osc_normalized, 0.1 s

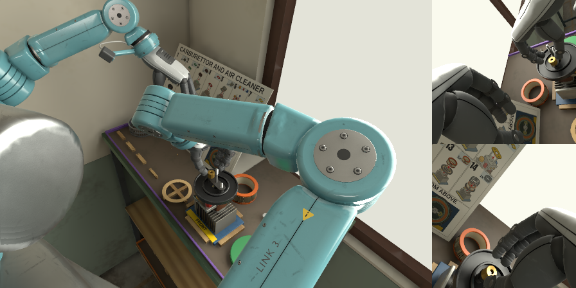R 487 -113 184, 3 -4 -100, 82 -57 5, 23, tips 15 28 124, 24 65 125, 7 65 126. L 569 26 261, 1 -1 -100, -21 98 -1, 21, tips 15 -29 124, 24 -65 125, 6 -65 125. Base. Camera 82 -282 620, 71 28 -64, 40 -92 4

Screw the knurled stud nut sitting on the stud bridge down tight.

[-0.031, -0.072, 0.068, 0.003, 0.015, 0.214, 0.53, 0.000, 0.000, 0.000, 0.000, 0.000, 0.000, 0.000, 0.000, 0.000, -0.042, -0.066, -0.026, -0.031, -0.007, 0.225, 0.64, 0.000, 0.000, 0.000, 0.000, 0.000, 0.000, 0.000, 0.006, -0.003, 0.000, 0.000, 0.000]
